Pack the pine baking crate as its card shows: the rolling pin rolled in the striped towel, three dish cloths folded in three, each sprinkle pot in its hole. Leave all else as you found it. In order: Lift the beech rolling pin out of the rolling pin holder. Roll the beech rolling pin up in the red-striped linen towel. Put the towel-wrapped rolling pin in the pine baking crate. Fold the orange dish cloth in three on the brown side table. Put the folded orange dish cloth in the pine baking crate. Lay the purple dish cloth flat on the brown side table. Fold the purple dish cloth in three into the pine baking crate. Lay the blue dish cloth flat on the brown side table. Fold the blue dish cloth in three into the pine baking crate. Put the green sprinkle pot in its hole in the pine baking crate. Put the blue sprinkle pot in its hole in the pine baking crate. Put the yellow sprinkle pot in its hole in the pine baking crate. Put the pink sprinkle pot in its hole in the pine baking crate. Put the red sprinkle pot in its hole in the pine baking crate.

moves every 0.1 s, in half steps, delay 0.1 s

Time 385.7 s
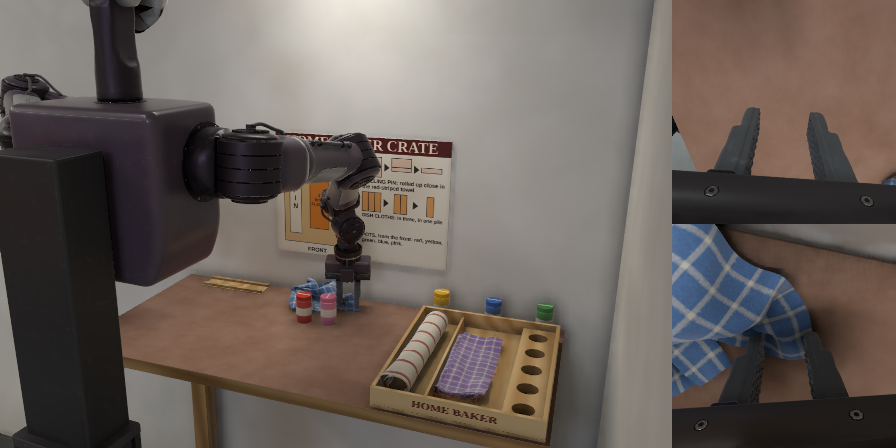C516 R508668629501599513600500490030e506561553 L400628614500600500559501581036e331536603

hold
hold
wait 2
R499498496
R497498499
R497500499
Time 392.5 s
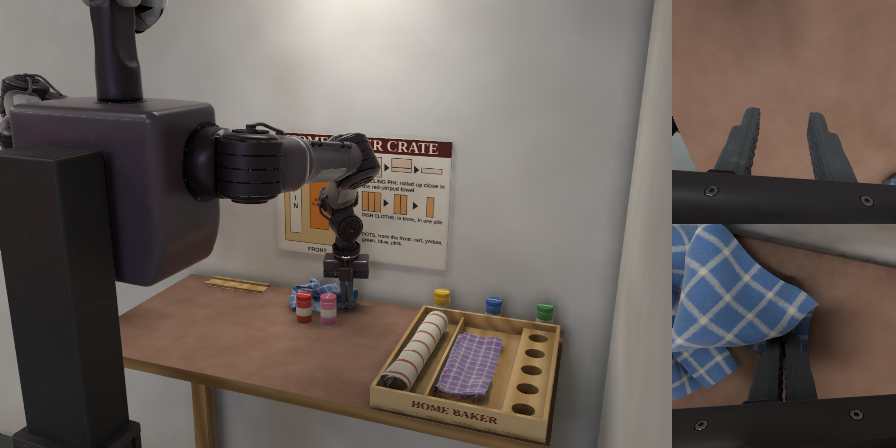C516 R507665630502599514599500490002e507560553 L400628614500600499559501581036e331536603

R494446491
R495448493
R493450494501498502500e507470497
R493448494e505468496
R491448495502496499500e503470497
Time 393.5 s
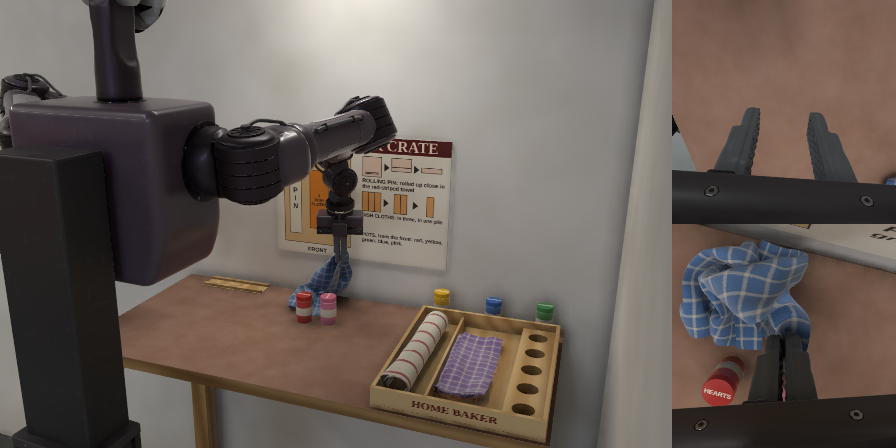C516 R502637629500599516600500495002e514542548 L399628614500600499559501581036e331535603

R488450496500496500500
R487450499503496501500
R485448500503496501500e493472499
R487448499503496501500
R484450498502494499500
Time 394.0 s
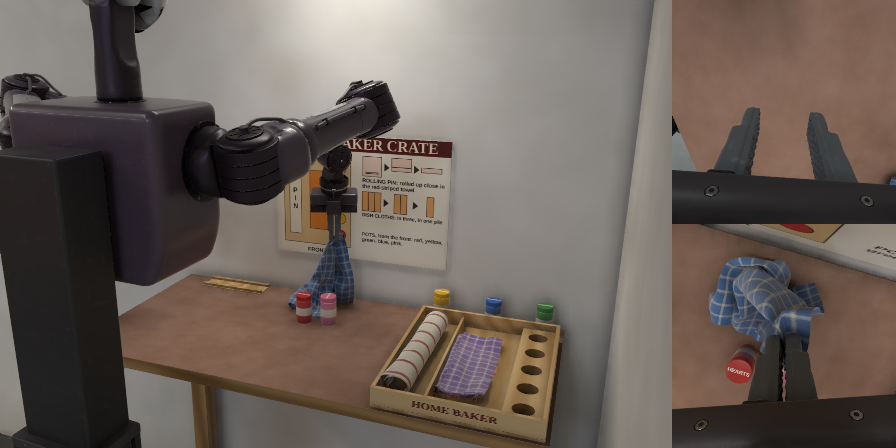C516 R498622629500598518600501498002e514534546 L400628614500600499559501581036e331535603

R487450499502494499500
R485450500504496500500
R485450500504496500500
R484450498503496501500
R482448499503496501500
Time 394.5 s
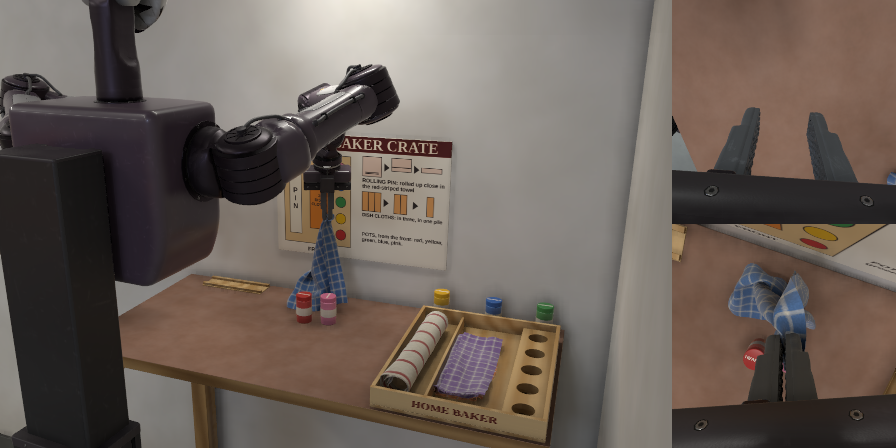C516 R494609630499598521600500503002e514528544 L400628614500600499559501581036e331535603

R485450500504496500500e488474498
R487450499504496500500
R487448499503496501500
R486450497503494501500
R488450496504494500500e486472497
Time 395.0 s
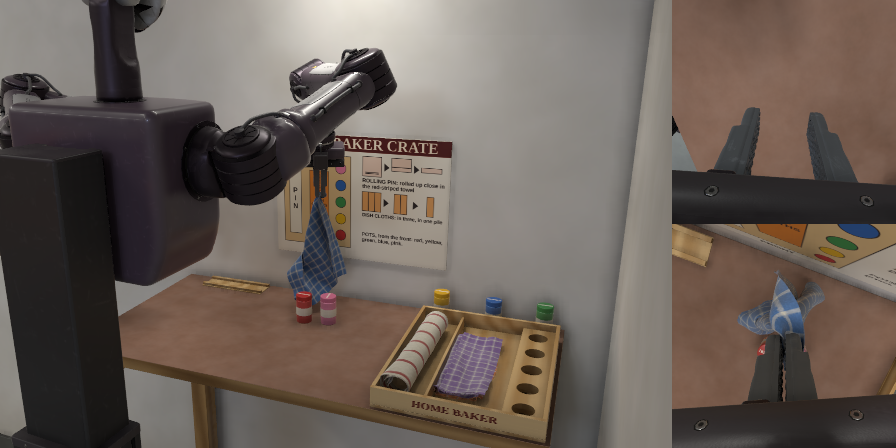C516 R490594630498597524600501507002e512521542 L399628614500600500559501581036e331535603

R490448497504496500500e482464492
R488448496504496500500e483470494
R490448496504494500500
R490448496504494500500
R492450497503496501500e483474494
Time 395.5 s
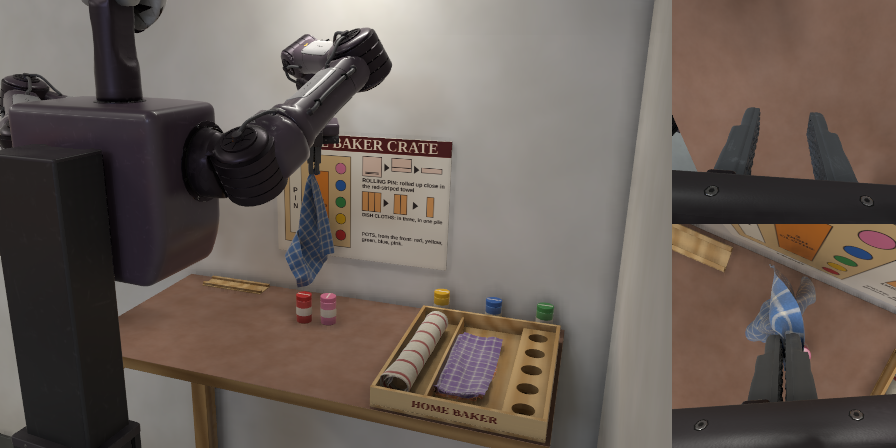C516 R486580631496596527599500512002e510513539 L399628614500600499559501581036e331535603

R492454497503496501500e479468491
R492460497504496500500e484476493
R494472496
R497482497502498499500
hold
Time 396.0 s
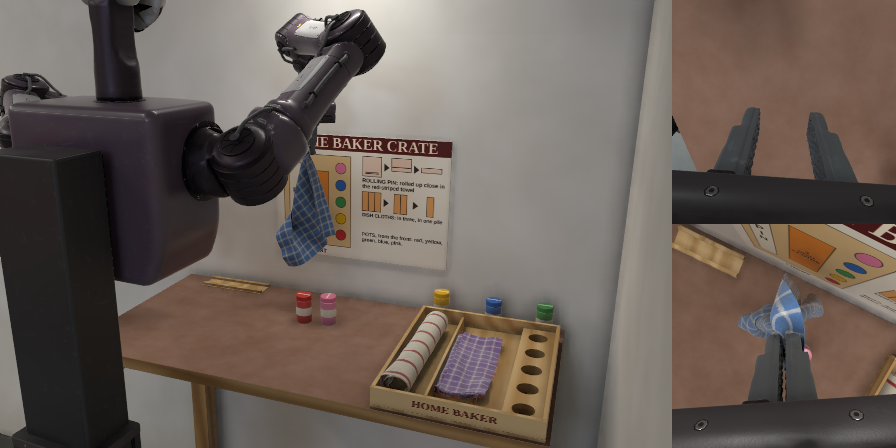C516 R484569630495595530599500515002e506506536 L399628614500600500559500581036e331535603

hold
hold
R502498495
hold
R500498496
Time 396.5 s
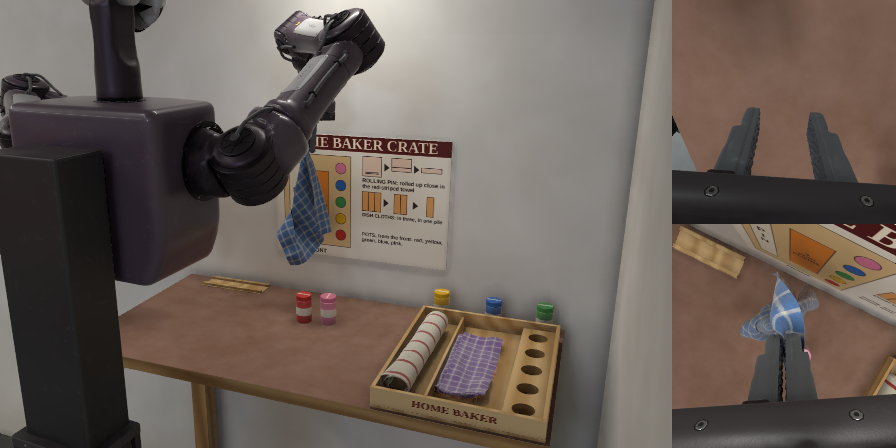C516 R484568631495595530599500516002e506505536 L400628614500600499559501581036e331535603

hold
hold
hold
hold
hold
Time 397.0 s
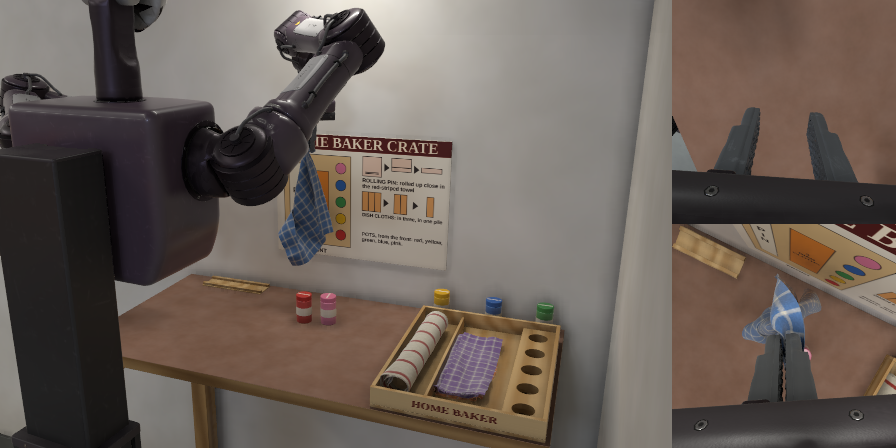C516 R484568631495595530599500516002e506505536 L399628614500600499559501581036e331535603

hold
hold
hold
hold
hold
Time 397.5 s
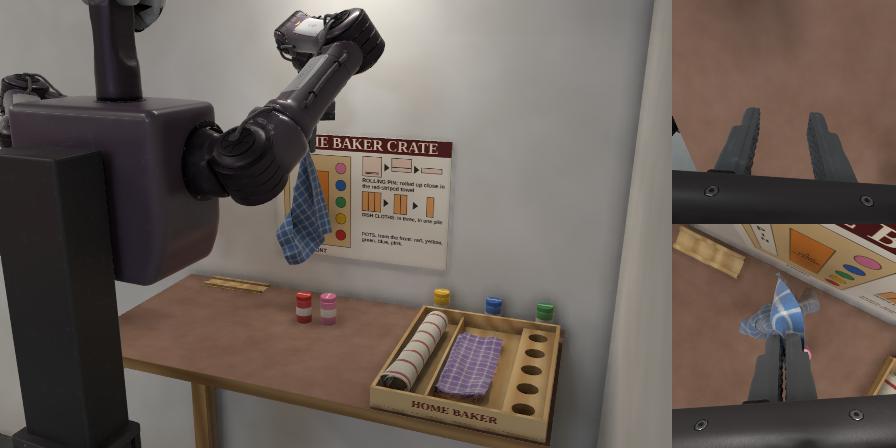C516 R484568631495595530599500516002e506505536 L399628614500600500559501581036e331535603

hold
hold
hold
hold
hold
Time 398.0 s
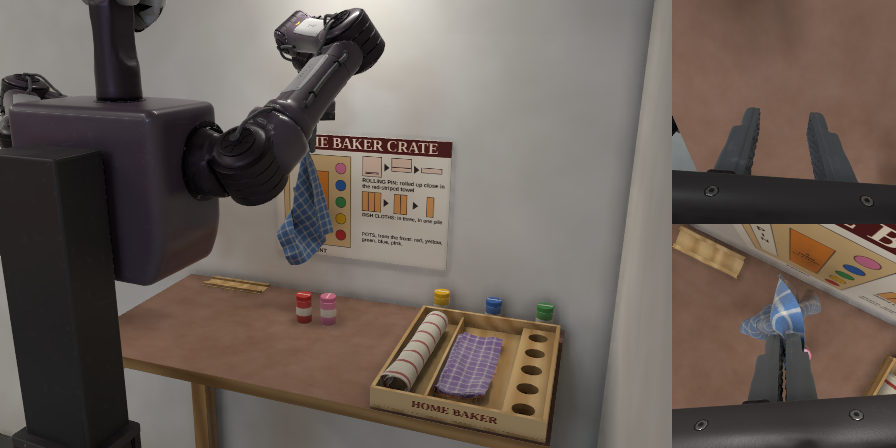C516 R484568631495595530599500516002e506505536 L400628614500600499559501581036e331535603

hold
hold
hold
hold
hold
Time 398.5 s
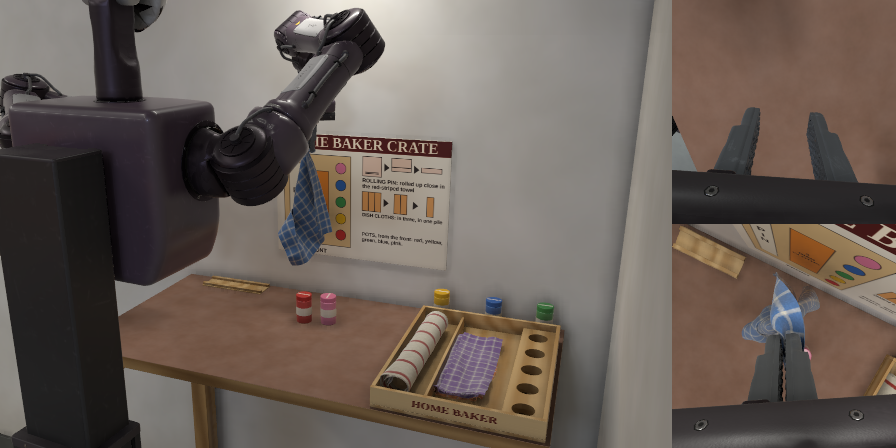C516 R484568631495595530599500516002e506505536 L399628614500600499559501581036e331535603

hold
hold
hold
hold
hold
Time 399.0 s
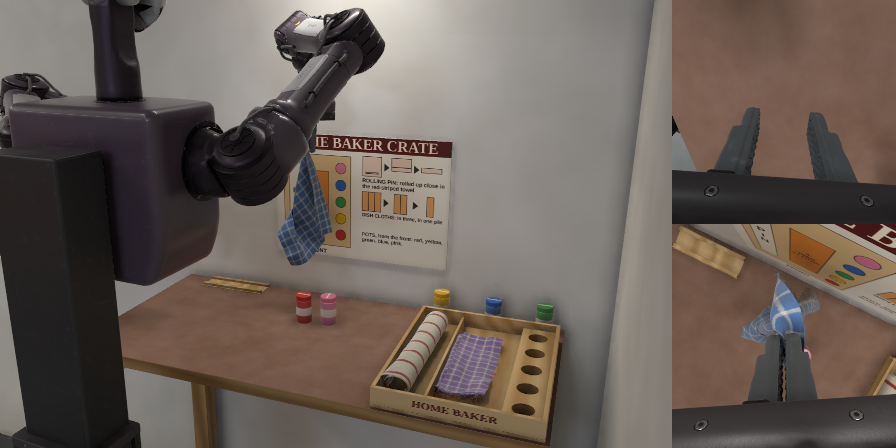C516 R484568631495595530599500516002e506505536 L399628614500600499559501581036e331535603

hold
hold
hold
hold
hold
hold
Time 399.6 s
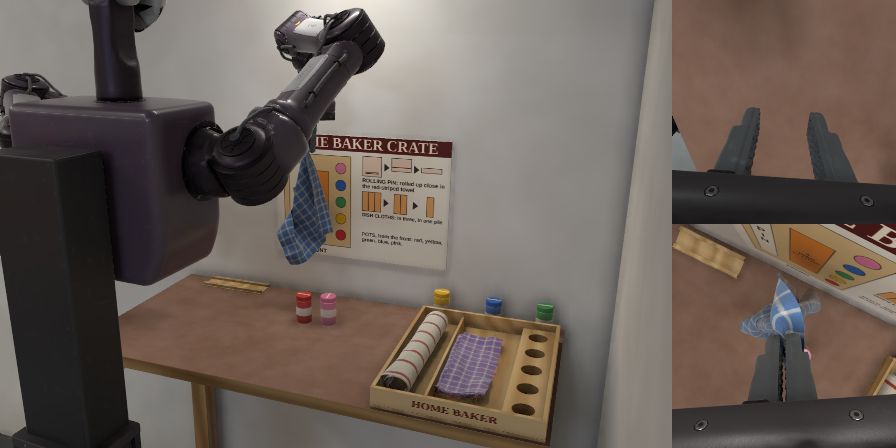C516 R484568631495595530599500516002e506505536 L399628614500600499559501581036e331535603

hold
hold
hold
R500498496 L501498497499500498509
R498496494 L503498497498498494500
R494492496501498502500 L504500499493496488500
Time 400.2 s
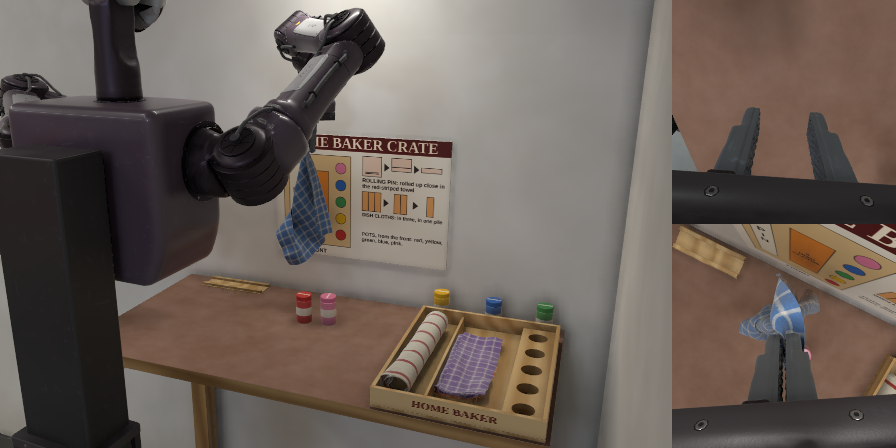C516 R484568631495595530599500516002e506505536 L400628614501600499559500581036e330535603

R491488495500496500500 L506500498491496482500
R489488494500496500500 L507498497489494478500
R488488492 L510498498486494476500
R487488490500496500500 L512498497486494476500
R489486489 L514498497486494476500
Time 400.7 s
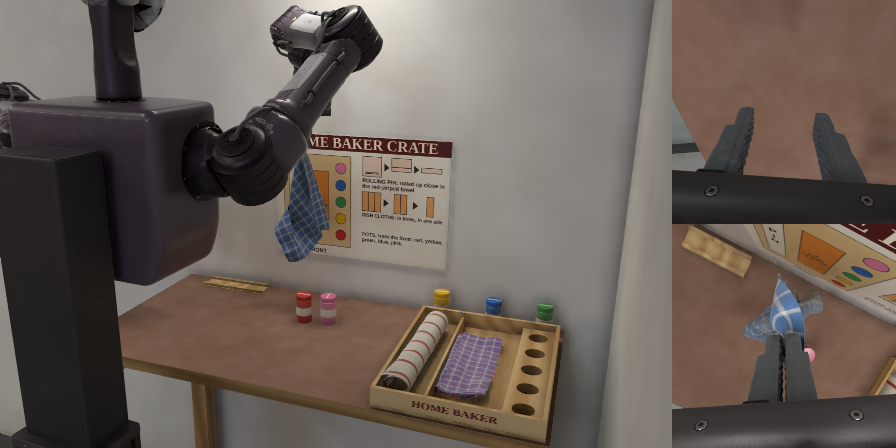C516 R481565630494595530598500518002e505504536 L402628614520597488555499584045e322540598

R489488489500496500500 L514498498486494476500
R488488487 L513498499486494476500
R488490487500496500500 L514496498488494475500
R488492486500496500500 L514496497488492475500
R490492485500496500500 L514496498486492476500
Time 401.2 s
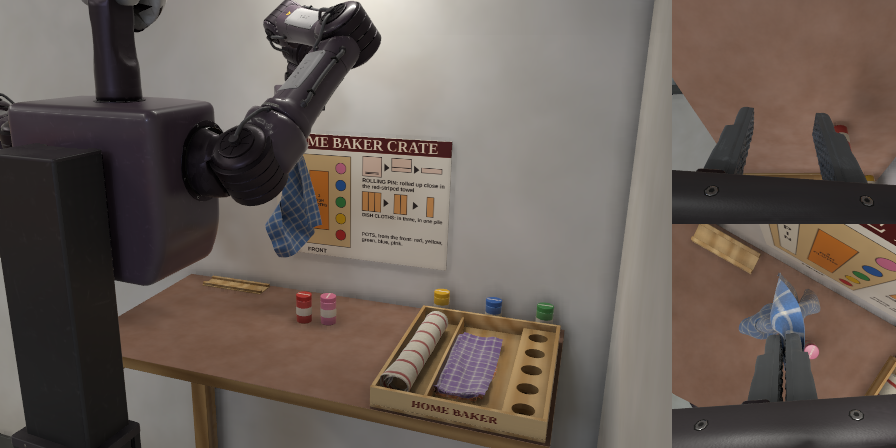C516 R477562628493595530598500522002e504503535 L405627614543587477549498587045e314545593

R491492484e497492493 L514496498485494474500
R491496484501496502500e496488489 L514496498485494474500
R491496484e496490491 L514496498486494476500
R491498482500496500500 L515494500488494475500
R492498480497494499500 L517494500490496474500
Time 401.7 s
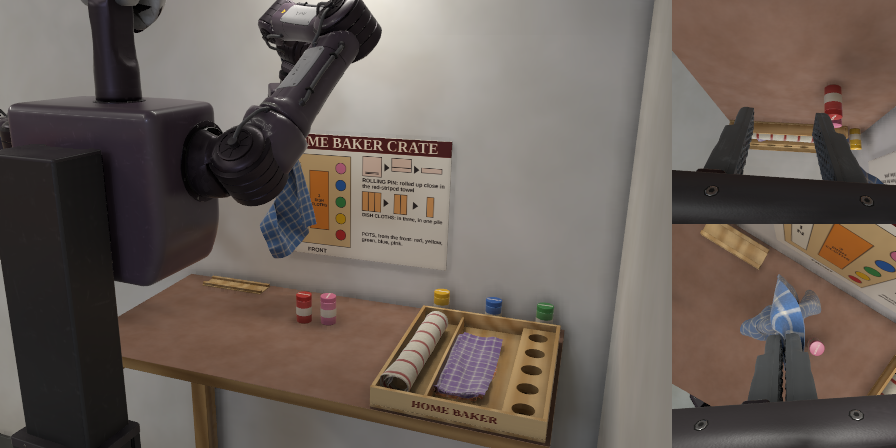C516 R474561624492595530597500525002e504500532 L409627615564570469544500590045e310549589

R491500478497492499500 L517496500490496474500
R489500478497492499500 L515494500489496472500
R488500477497494499500 L516494502489498472500
R488498477498494501500 L518494501490498474500
R490498474498494501500 L520492501490496474500
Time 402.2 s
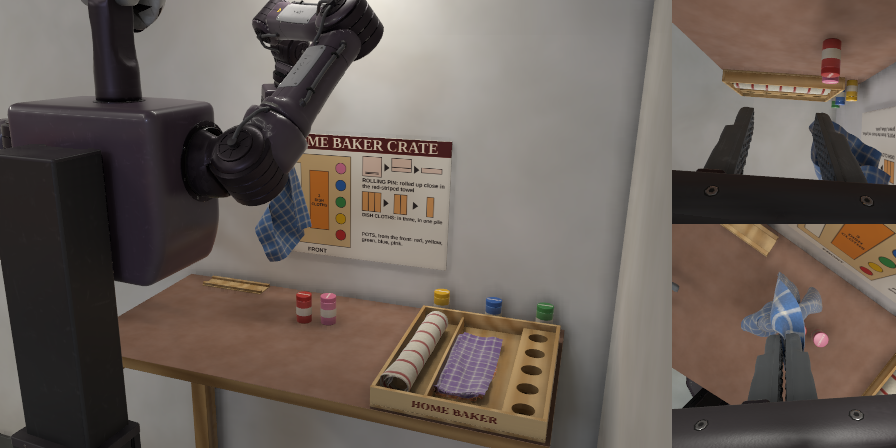C516 R470561619491596527595500531002e505499530 L414626616580548464541499591045e309553588

R491498471497494499500 L522492500489496472500
R490498470497492499500 L522492500489496472500e513520512
R488498470497492499500 L520492501489496472500
R487500468497494499500 L519494503491496473500
R489500468497494499500 L520494503490496474500
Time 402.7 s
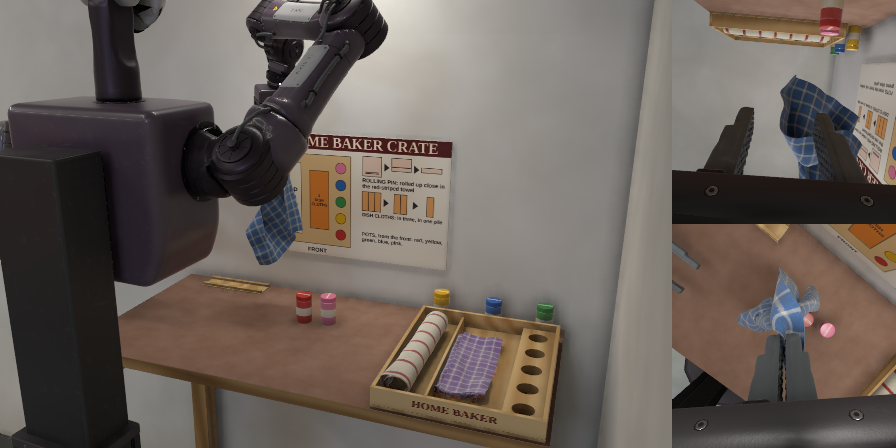C516 R467561612490597524593500537002e507499527 L419624616590521463538500593045e311559590

R493498471498494501500e503494490 L518492501490496476500
R491498473498494501500 L515494500492498480500
R494500479 L513496499494498485500
R497500486 L508498499496498491500
hold
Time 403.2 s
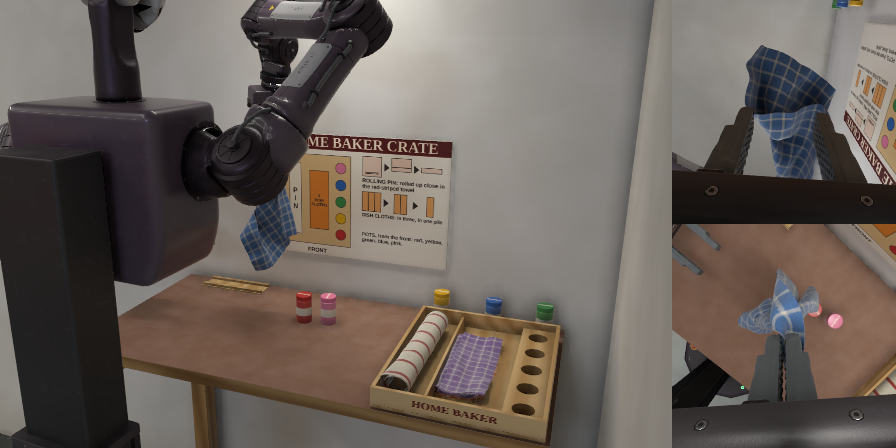C516 R464561606490597522591500541002e508498524 L423623617593501464536500593045e315568591

hold
hold
hold
hold
hold
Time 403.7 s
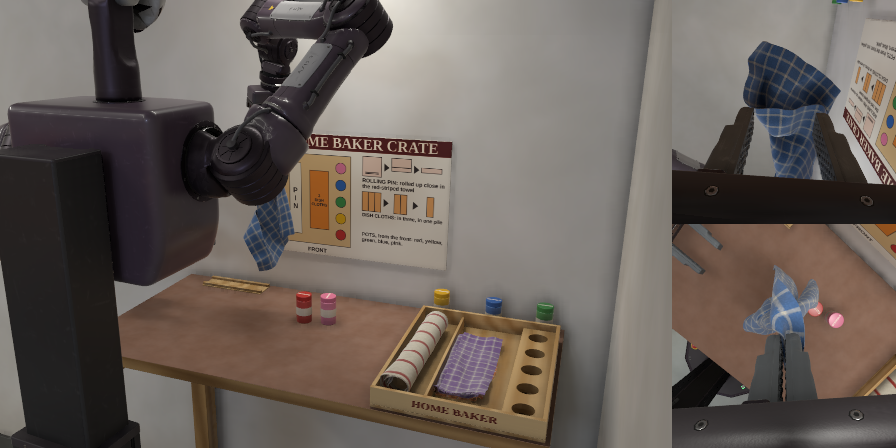C516 R464561606490597522591501541002e509498524 L423623618593500464536500593045e315569591

hold
hold
hold
hold
hold
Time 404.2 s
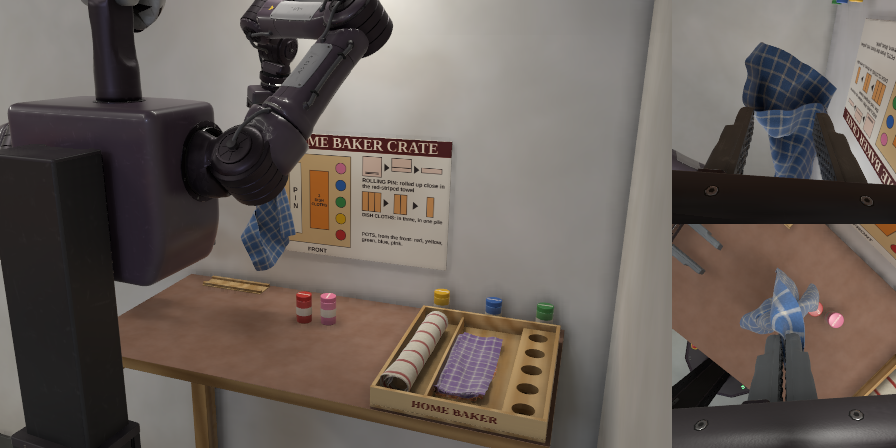C516 R464561606490597522591501541002e509498524 L423623618593500465535500593045e315569591

hold
hold
hold
hold
hold
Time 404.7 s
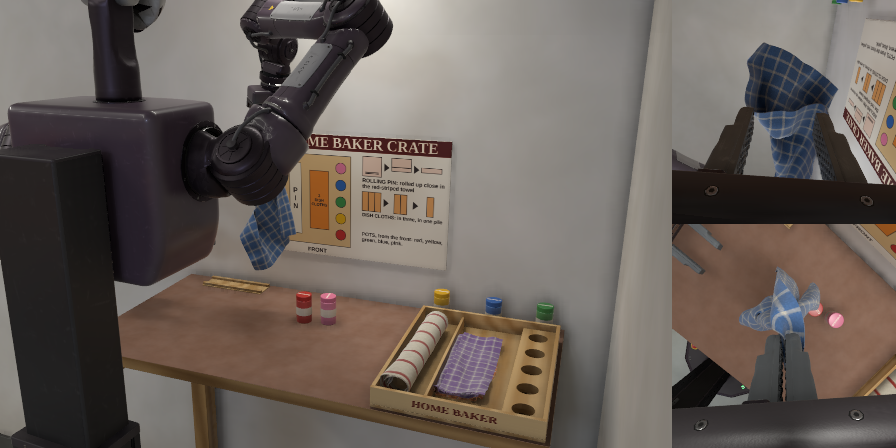C516 R464561606490597522591501541002e509498524 L423623618593500465535500593045e315569591

hold
hold
hold
hold
hold
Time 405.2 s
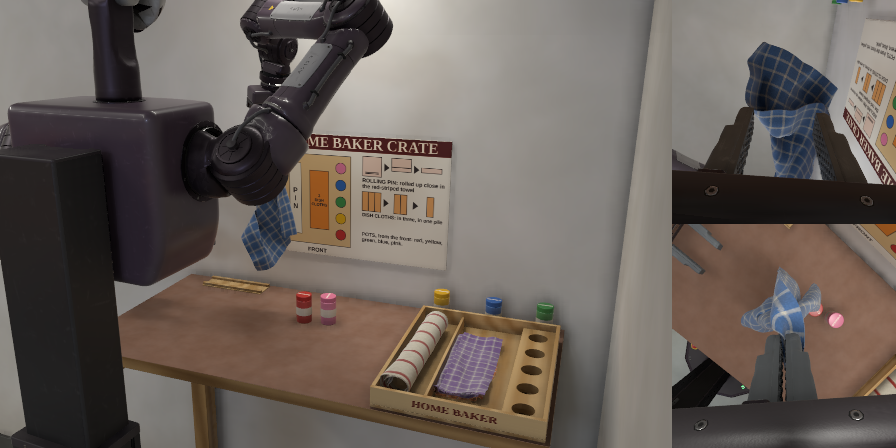C516 R464561606490597522591501541002e509498524 L423623618593500465535500593045e315569591

hold
hold
hold
hold
hold
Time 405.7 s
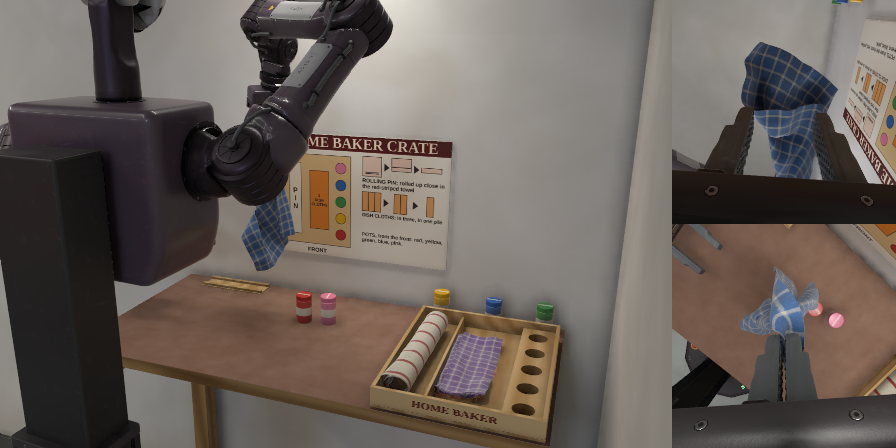C516 R464561606490597522591501541002e509498524 L423623618593500465535500593045e315569591

hold
hold
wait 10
L504496499
L508492503
L514488507
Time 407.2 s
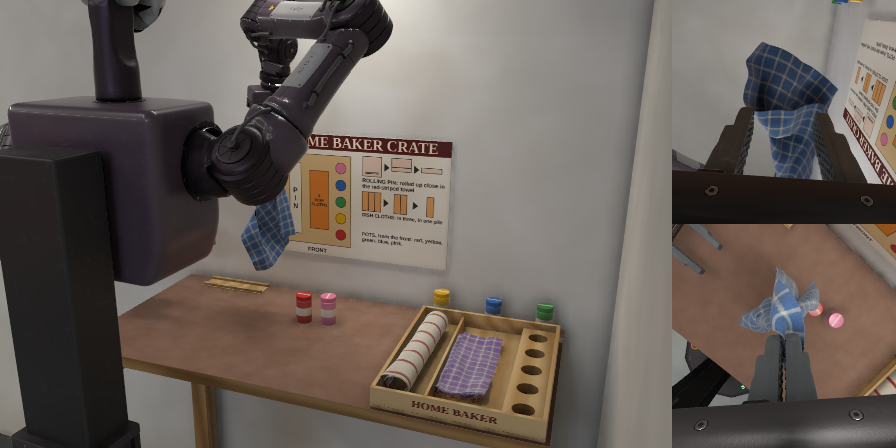C516 R464561606490597522591501541002e509498524 L424623618593500465535500593045e315569591

L520486511
L526482516
L528480517
L527480519
R502498495500498500500 L527480519
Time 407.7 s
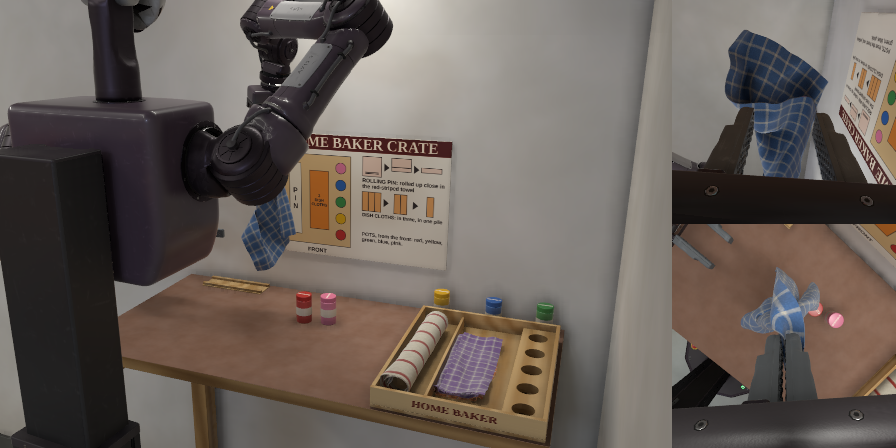C516 R464561606490597522591501541002e509498524 L429619622593500464536500593045e318569594

L527478519
L527478519
L526482516
L522484513
L514488509
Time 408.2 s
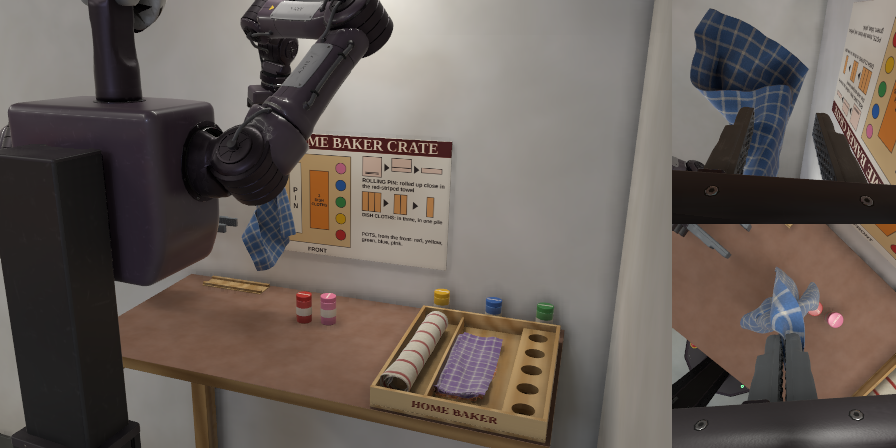C516 R465561606489597522591501541002e509498524 L436614628593500464536500593045e323570597

L508492503
L504496499
hold
L501498497
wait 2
L505496496501500502485
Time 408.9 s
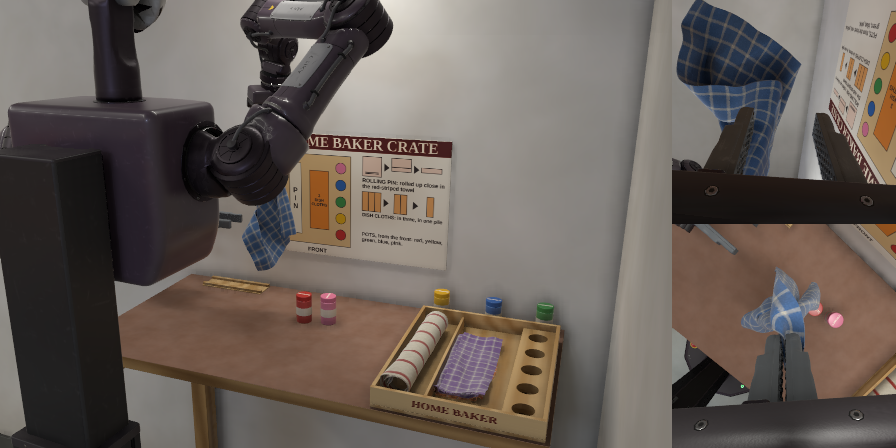C516 R464561606489597522591501541002e509498524 L439612630593500465535500593045e325570598

L506492493501500504500
L509484490503500507500
L514480488504500511500
L521478487505500513500
L524478486506500515500
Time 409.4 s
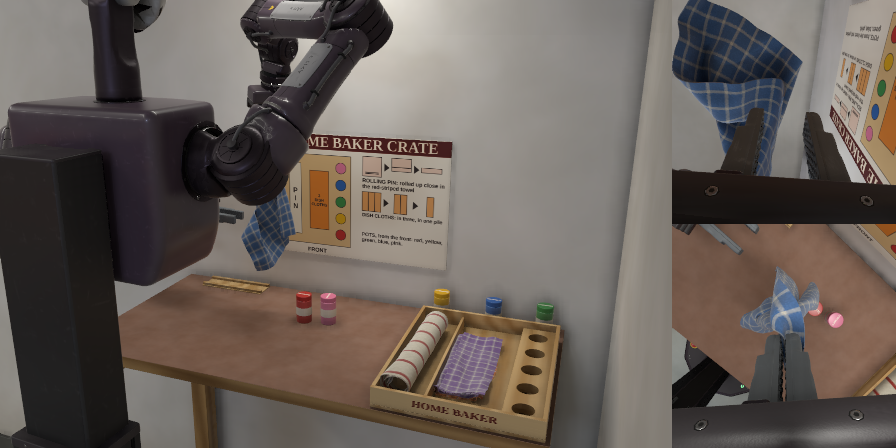C516 R464561606489597522591501541002e509498524 L441609628593507465535500594030e324567598

L524482484507500517500e510466513
L524486484507500517500
L526490485506500515500
L526496485506500515500
L526498485504500509500
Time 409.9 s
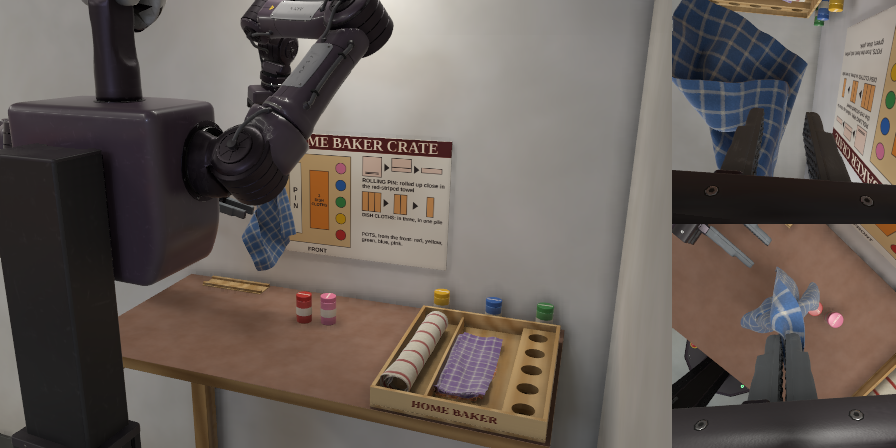C516 R464561606489597522591501541002e509498524 L448606625591523466535500594030e325559601

L528498484
L530500484
L531502485
L529504486
L525506488
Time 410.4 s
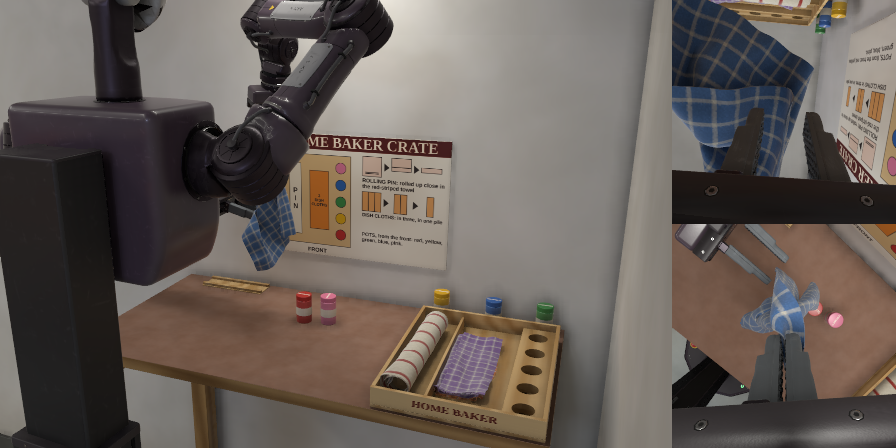C516 R464561606489597522591501541002e509498524 L456606621590525466535500593030e329558603

L517504489
L510502492
hold
hold
hold
hold
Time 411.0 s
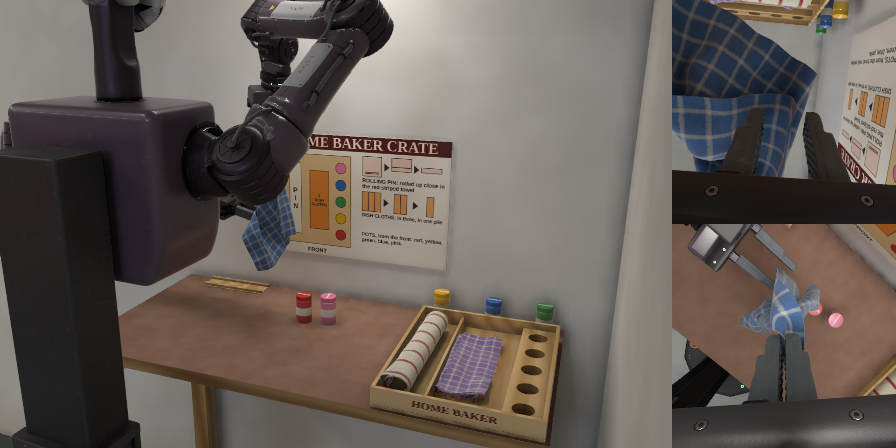C516 R464561606489597522591501541002e509498524 L459607620591525466535500594030e332560604

L501498497501500502495
hold
hold
hold
hold
L501498497500500500495
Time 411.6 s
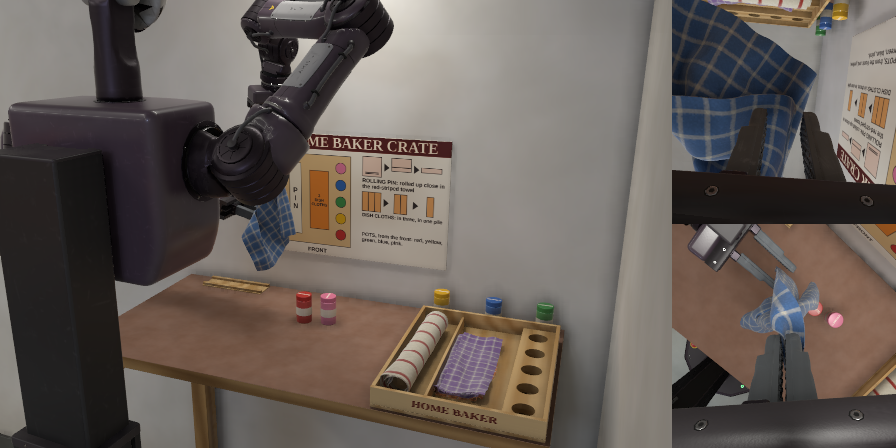C516 R465561606489597522591501541002e509498524 L459607620590526466535500594025e332559604

hold
L501500497500500500495
hold
L500498496500500500495
hold
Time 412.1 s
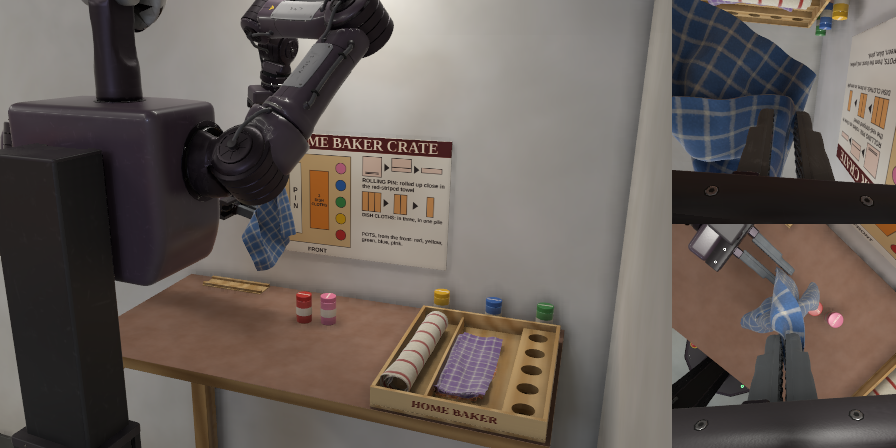C516 R465561606489597522591501541002e509498524 L459607620590526466535500594015e332560604

L499498498500500500497
hold
L501498497500500500497
hold
hold
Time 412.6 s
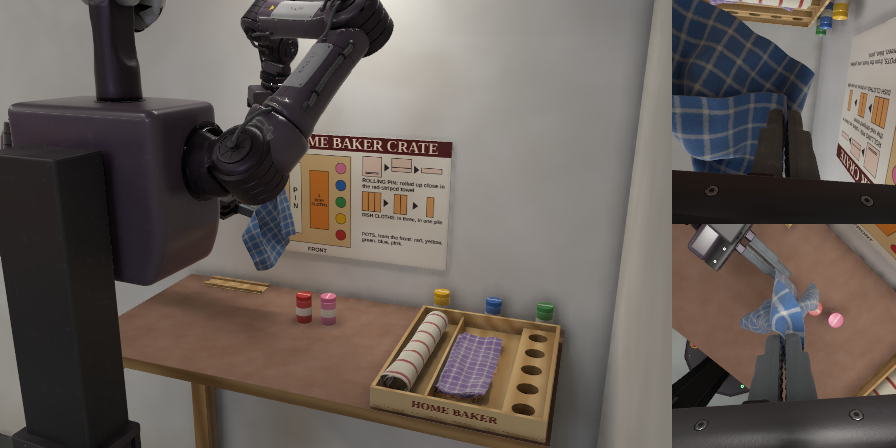C516 R465561606489597522591501541002e509498524 L459607620590526466535500594002e332560604

hold
hold
L500500496500500500504
hold
hold
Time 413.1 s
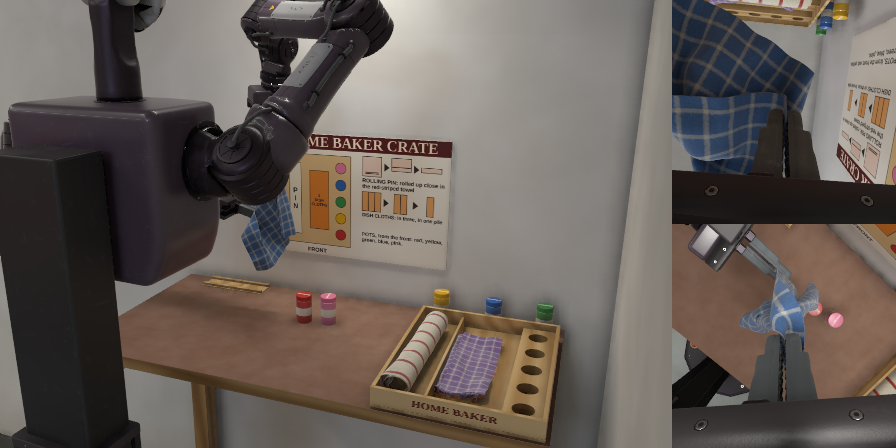C516 R465561606489597522591501541002e509498524 L459607620590526466535500594002e332560604

L499498498
hold
hold
L501498497
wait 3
L495496498501500502500
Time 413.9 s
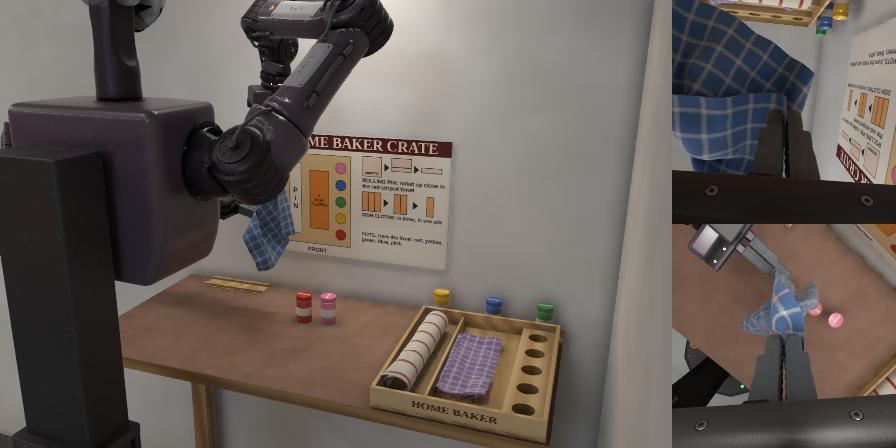C516 R465561606489597522591501541002e509498524 L459607620590526466535500594002e332560604

R499500496499498498500e489492500 L487496499502500506500
R498500494499494498500e485488500 L477492501505500513500
R495500493497490499500e485490500 L465490503507500517500
R495502493497488499500 L458486504508500520500
R495504493497488497500 L453486506510500524500
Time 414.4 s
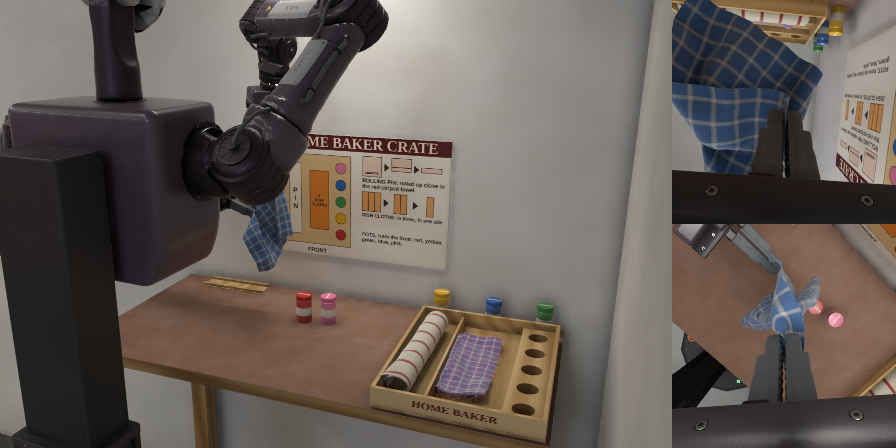C516 R464562605489597520589500546002e506495523 L453606621587536467535500594002e329555603

R495508493497488497500 L452486504510502524500e484454493
R494510491497488497500 L456488503508502525500
R496510491497486497500 L456488503509500527500
R496510491497486499500 L457488500509500527500
R494510491497488499500 L459486499510500524500
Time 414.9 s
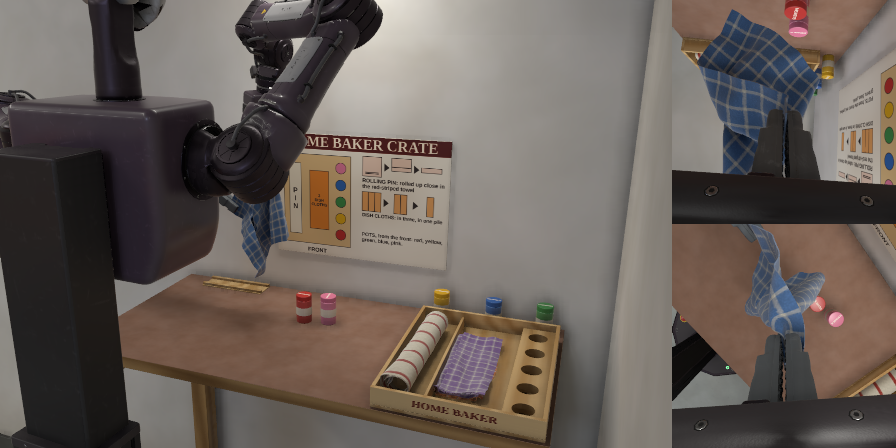C516 R462564604490598515582500557002e504494525 L440602623576558472535500594002e323544600

R494512491497488497500 L461486499510502524500
R494514491497486497500 L461486499508500525500
R494516491497484497500 L462486498509500527500
R494520491497484497500 L464486495509500527500
R494522491497482497500 L465484494510500524500
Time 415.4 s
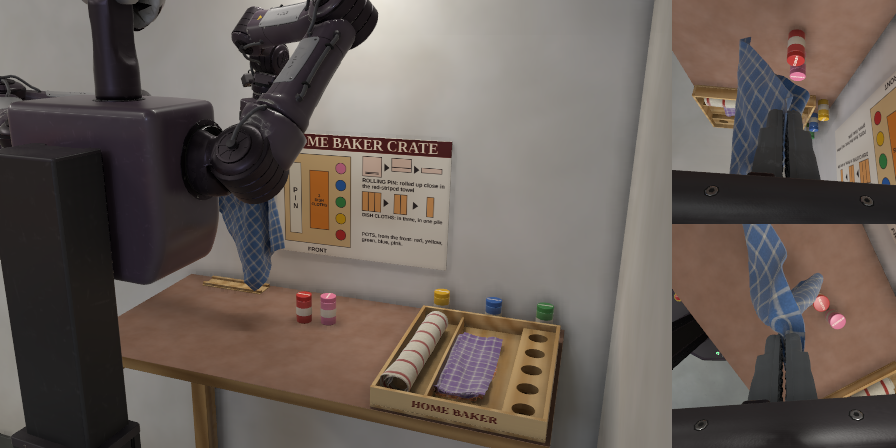C516 R460568603491599510574500568002e503495527 L428599624560577478535500594002e322537598

R493524492496482495500 L465484493510502524500
R492526490496484495500 L464486491508502525500e517466500
R492528490499484496500 L467486492508500525500
R492530490499482496500 L468486491510500526500
R491530488497482497500 L468490489510500526500
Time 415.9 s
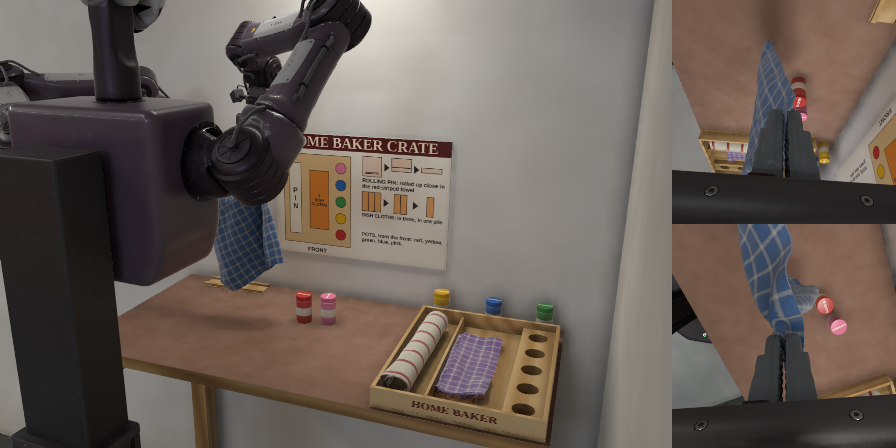C516 R457576602493600506562499579002e500496530 L418595623540590485535500594002e323529596

R491532488497482497500 L469494487508500525500
R489534489499482496500 L468496485508500525500
R488534487498484494500 L469498482508500525500e523464497
R488536486498484494500 L470500480508500525500e524456495
R486538486499484496500 L471500477510500524500e525456492
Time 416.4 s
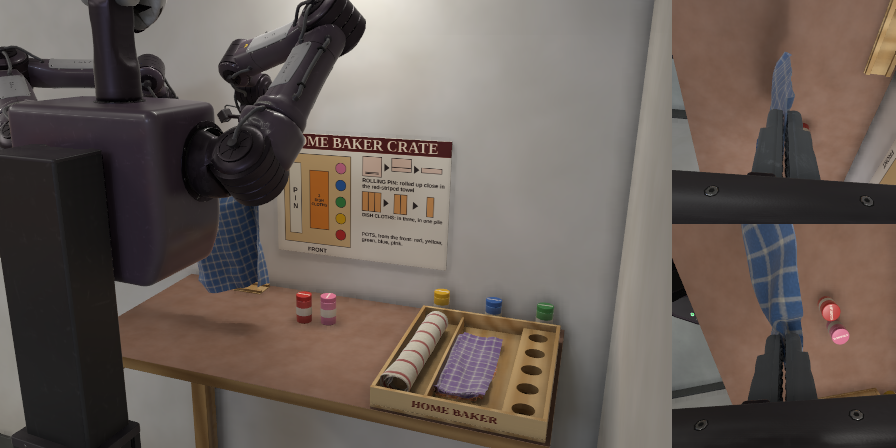C516 R454586599497600502547500588002e498498534 L409594620518598493535500594002e327521596

R488538486499484496500 L474502478509500522500e525460492
R490534485499486496500 L478504478506500519500e524470495
R491522488499490498500 L485502484503500514500e518480497
R495514493 L491500488503500507500e514484497
R498506494500498500500 L497500493
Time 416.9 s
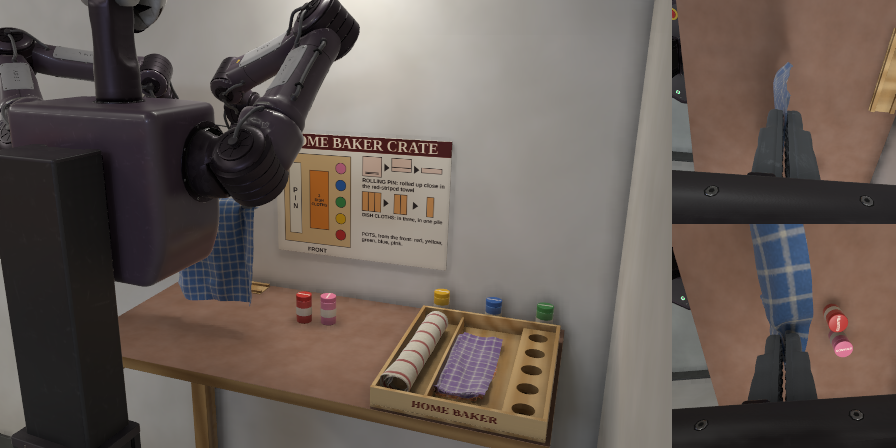C516 R451595597500600500536500593002e495500538 L402595615501600500535500594002e332512593

hold
hold
hold
hold
hold
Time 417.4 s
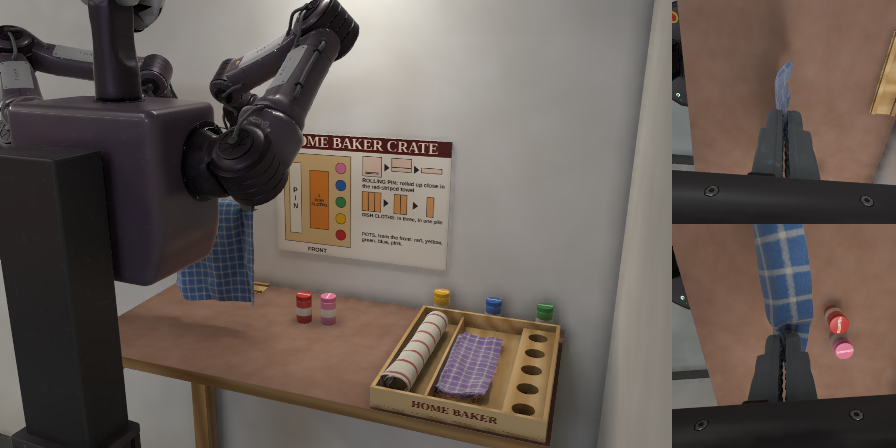C516 R451595597500600500536500593002e495500539 L402595615500600500535500594002e332511593

hold
R502500499
hold
hold
hold
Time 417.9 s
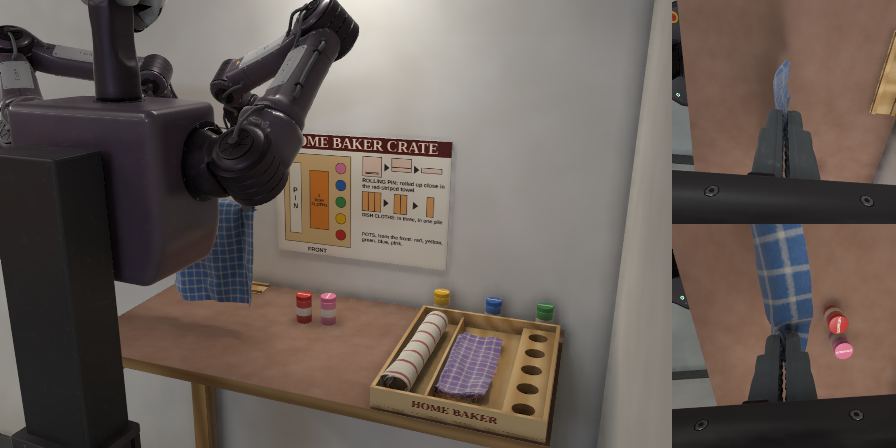C516 R451596597500600500536500593002e495501539 L402595615500600500535500594002e332511593

hold
hold
hold
hold
hold
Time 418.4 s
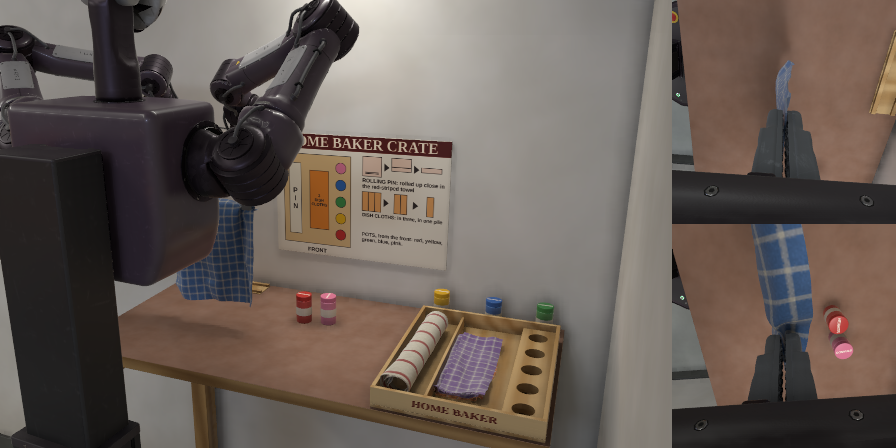C516 R451596597500600500536500593002e495501539 L402595615500600500535500594002e332511593

hold
hold
hold
hold
hold
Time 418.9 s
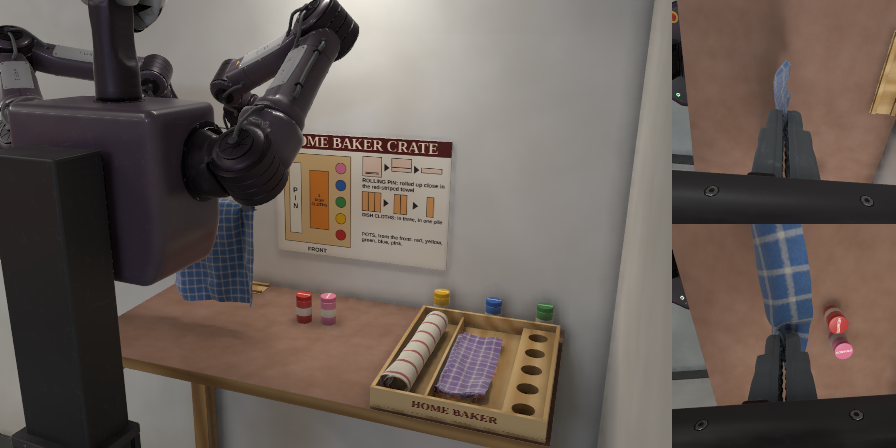C516 R451596597500600500536500593002e495501539 L402595615500600500535500594002e332511593

hold
R501500491498500501500 L500500494499500503500
R500502485 L497502488
R498506479496500501500 L496506480496500501500
R497508471493500503500 L493508473494500502500
R494510464491498504500 L490512465491500504500
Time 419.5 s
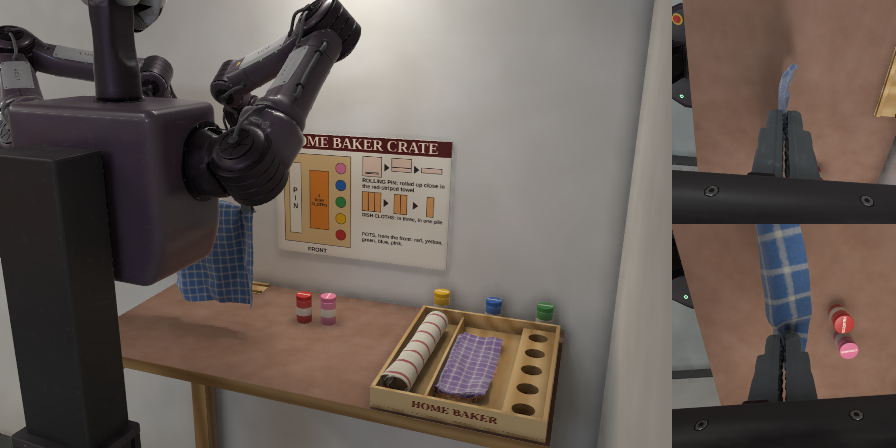C516 R450596595500600498536502593002e496501539 L401596613499600498535502594002e332511593

R493514460491498504500 L489514461491500504500
R493514460491500504500 L489514461491500504500
R492514458491500504500 L489514461491500504500
R490514459491500504500 L489512461491500504500
R490512459491500504500 L488512460491500504500e498504501
